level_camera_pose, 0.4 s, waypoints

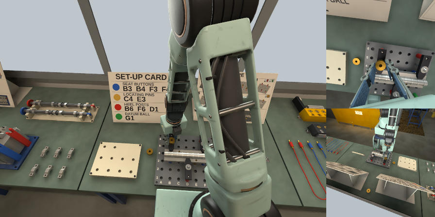R 42 682 360, 0 100 1, 94 0 34, 32. Base. Camera 786, 0 77 63, 100 0 0
R510670340500600501594500534032 B500500500

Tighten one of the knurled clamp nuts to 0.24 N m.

R510670340500600501596500471020
